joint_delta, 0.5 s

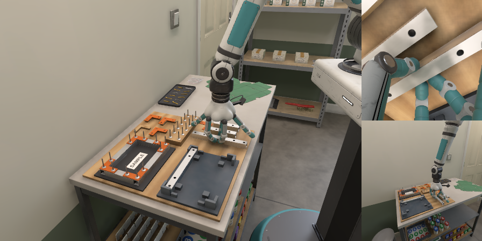R joints 3 37 123 1 20 -72, 480 -23 30, 0 0 -100, 38 93 0, 19, tips 0 -18 146, 111 -36 131, 9 14 147, -10 14 146, -111 -36 131. Torso joints 775. Base. Camera 576 779 560, 4 -87 -50, -100 -3 -3

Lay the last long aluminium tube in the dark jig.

R491466509498525482483t500515491i490504508m493488493r506491494l510504508 B500500500
